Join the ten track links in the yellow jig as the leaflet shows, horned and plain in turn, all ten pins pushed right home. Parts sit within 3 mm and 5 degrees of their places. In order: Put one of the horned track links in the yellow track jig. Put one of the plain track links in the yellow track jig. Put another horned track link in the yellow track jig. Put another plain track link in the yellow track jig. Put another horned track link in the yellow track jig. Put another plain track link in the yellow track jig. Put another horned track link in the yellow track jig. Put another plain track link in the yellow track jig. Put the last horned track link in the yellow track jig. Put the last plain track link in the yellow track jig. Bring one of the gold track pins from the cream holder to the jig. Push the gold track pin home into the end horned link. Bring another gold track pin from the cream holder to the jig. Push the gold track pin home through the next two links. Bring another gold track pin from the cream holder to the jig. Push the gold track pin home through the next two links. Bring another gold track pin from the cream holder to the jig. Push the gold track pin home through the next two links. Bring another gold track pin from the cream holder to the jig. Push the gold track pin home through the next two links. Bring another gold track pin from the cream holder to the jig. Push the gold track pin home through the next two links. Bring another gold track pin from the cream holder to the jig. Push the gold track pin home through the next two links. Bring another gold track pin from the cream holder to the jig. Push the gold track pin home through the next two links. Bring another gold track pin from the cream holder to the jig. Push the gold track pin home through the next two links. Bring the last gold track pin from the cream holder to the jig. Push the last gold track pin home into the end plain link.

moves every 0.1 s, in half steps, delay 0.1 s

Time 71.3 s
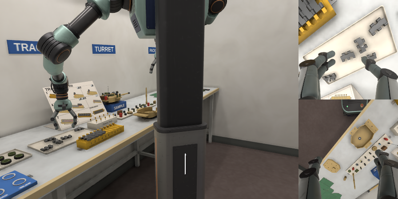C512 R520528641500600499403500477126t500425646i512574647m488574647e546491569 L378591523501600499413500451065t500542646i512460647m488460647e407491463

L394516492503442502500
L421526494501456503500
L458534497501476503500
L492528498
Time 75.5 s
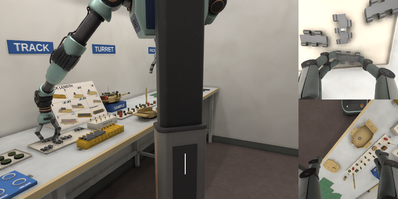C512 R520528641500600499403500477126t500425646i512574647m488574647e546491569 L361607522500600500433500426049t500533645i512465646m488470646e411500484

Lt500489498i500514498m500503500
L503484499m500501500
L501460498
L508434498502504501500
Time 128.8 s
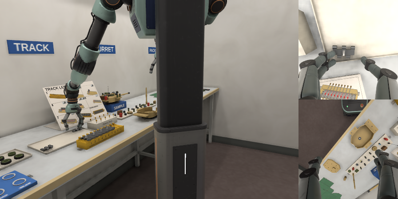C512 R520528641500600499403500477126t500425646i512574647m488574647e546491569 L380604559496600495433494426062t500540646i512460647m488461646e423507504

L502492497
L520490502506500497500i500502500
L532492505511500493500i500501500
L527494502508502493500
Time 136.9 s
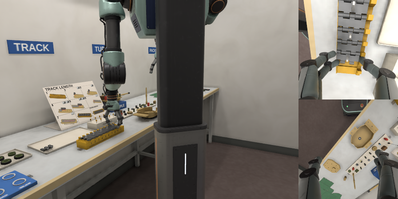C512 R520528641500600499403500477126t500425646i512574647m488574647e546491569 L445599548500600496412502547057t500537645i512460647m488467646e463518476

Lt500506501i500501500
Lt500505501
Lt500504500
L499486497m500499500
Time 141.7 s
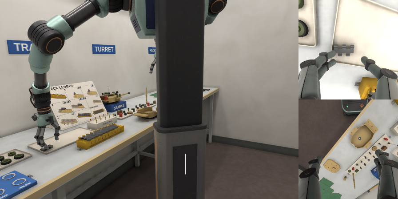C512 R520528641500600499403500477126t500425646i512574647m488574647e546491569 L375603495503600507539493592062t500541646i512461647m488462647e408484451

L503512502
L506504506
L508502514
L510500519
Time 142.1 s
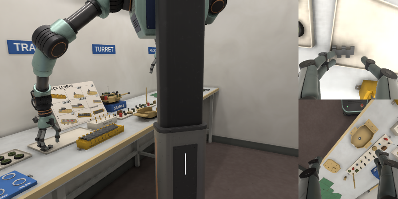C512 R520528641500600499403500477126t500425646i512574647m488574647e546491569 L376604496502600506539494592063t500541646i512460646m488462647e410487452

L511500520
L511500518
L507498511i500503500
L503494502500498500500
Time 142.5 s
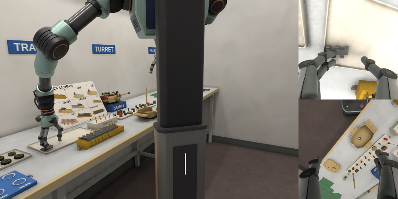C512 R520528641500600499403500477126t500425646i512574647m488574647e546491569 L377604500502600506539494592063t500541646i512460646m488462647e410488453

L489492491494498503500i500503500
L475492483488500505500i500501500
L480494486491500504500
L494496494i500499500
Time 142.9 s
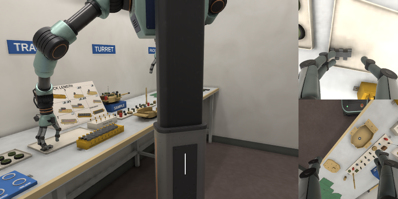C512 R520528641500600499403500477126t500425646i512574647m488574647e546491569 L374603498500600500538500592062t500541646i512462646m488462647e409488454

hold
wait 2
L501474498
L502452497
L507444488508500498500
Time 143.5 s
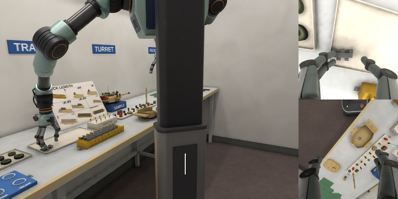C512 R520528641500600499403500477126t500425646i512574647m488574647e546491569 L373600498500600500538500592062t500540646i512461646m488462647e406483453

L515458481512500495500
L512492484510500494500
L507524492
L505526499
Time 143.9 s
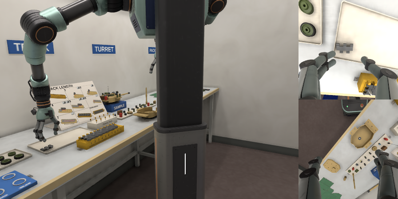C512 R520528641500600499403500477126t500425646i512574647m488574647e546491569 L375596495503600506538493592062t500540646i512461646m488462647e404477450

hold
hold
hold
hold
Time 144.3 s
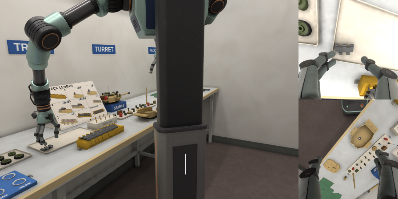C512 R520528641500600499403500477126t500425646i512574647m488574647e546491569 L375598495503600506538493592062t500540646i512461646m488462646e405479450

hold
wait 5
L503512499502500501500
L502526501
L503530499
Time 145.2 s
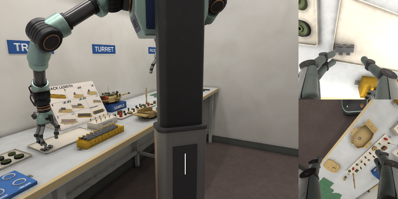C512 R520528641500600499403500477126t500425646i512574647m488574647e546491569 L375601495503600507538493592062t500540646i512461646m488462647e407482451

L503524499
L505512503
L507502508
L508498514
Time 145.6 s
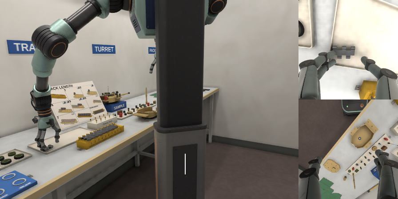C512 R520528641500600499403500477126t500425646i512574647m488574647e546491569 L376604496502600507538493592062t500540646i512460646m488462646e410487452

L509498517i500501500
L511498518
L510498515
L507496508
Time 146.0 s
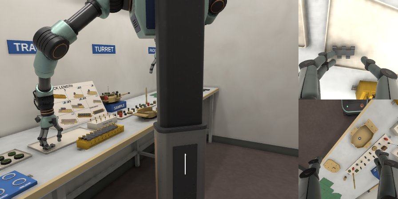C512 R520528641500600499403500477126t500425646i512574647m488574647e546491569 L377604500502600507538493592062t500540646i512460646m488462646e410488453

L500492500
L485492489494500503500
L475492483487500506500
L482494487
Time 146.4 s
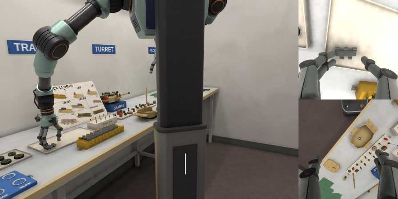C512 R520528641500600499403500477126t500425646i512574647m488574647e546491569 L375603498501600502538498592062t500540646i512461646m488462646e410488454

L492496493496500502500
hold
hold
hold
L503508502
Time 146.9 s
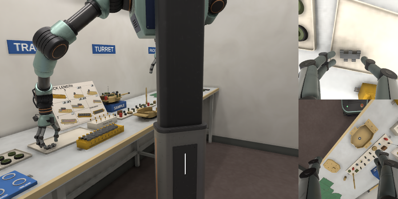C512 R520528641500600499403500477126t500425646i512574647m488574647e546491569 L373603498500600501538500592062t500540646i512461646m488462647e409488454

L504516505
L504520505
L503516502
L503508499500500500500
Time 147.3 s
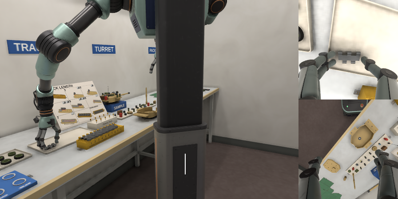C512 R520528641500600499403500477126t500425646i512574647m488574647e546491569 L374607498500600501538500592062t500540646i512461646m488462646e412492457

hold
hold
hold
hold
L504500498t500492500i500508500m500508500
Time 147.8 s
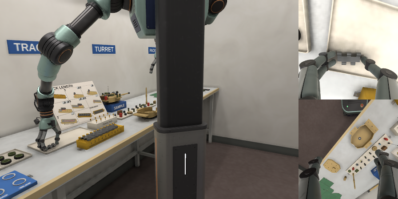C512 R520528641500600499403500477126t500425646i512574647m488574647e546491569 L374607499500600500538500592062t500540646i512461646m488462646e412492457

Lt500488500i500512500m500511500
L505500499t500499500i500501500m500501500
Lt500497499i500503500m500503500
Lt500493498i500507499m500503499
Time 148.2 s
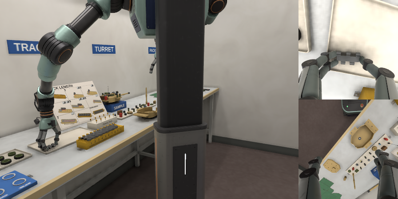C512 R520528641500600499403500477126t500425646i512574647m488574647e546491569 L374607498500600500538500592053t500536646i512465646m488467646e412492457

Lt500489497i500510498m500506499
Lt500490498m500506499
Lt500489498i500513498m500506499
Lm500503500
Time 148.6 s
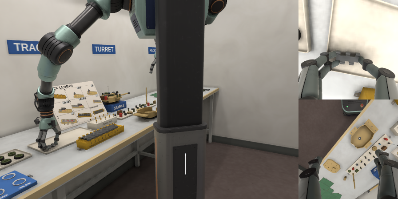C512 R520528641500600499403500477126t500425646i512574647m488574647e546491569 L374608498499600500538500592047t500532645i512465646m488472645e412492457

Li500512499
hold
L503496499
L503476499
L503450499500502500500i500515498
L510424506500520500500
